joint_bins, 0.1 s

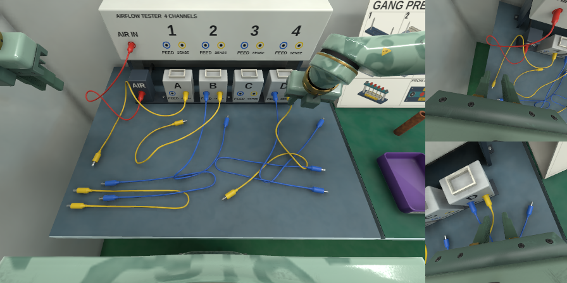R joints 111 44 -121 110 -135 72 -114, 538 -236 84, 37 -7 -93, -19 -98 -1, 26. L joints 128 74 -114 123 111 -90 76, 468 338 213, 34 0 -94, -1 -100 0, 26. Torso joints 287. Base. Head 0 59. Camera 155 0 507, 51 0 -86, 0 -100 0

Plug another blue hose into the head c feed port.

128 128 128 134 123 138 144 60 128 128 128 128 128 128 128 60 128 128 128 128 128 128
